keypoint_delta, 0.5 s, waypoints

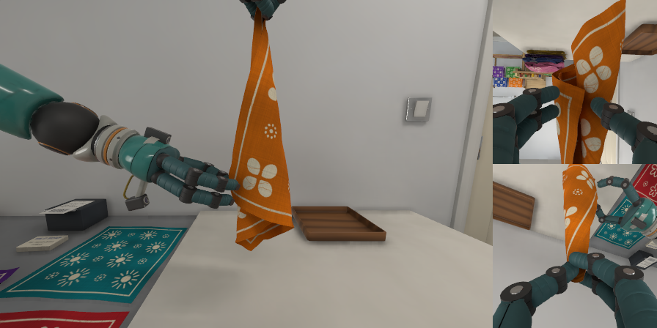R 25 -174 256, -13 88 46, -91 8 -41, 0, tips 0 -4 143, 12 2 144, -12 7 146. L -30 69 258, 93 36 2, -1 -2 100, 34, tips 0 26 145, 12 -24 147, -12 -25 147. Base. Head 0 8. Camera 1083, 0 14 99, 100 0 0

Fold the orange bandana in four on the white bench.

R500500500t500509495i500494498m500488495 L512501499500500495500500504t500499500i500501500m500501500 B500500500
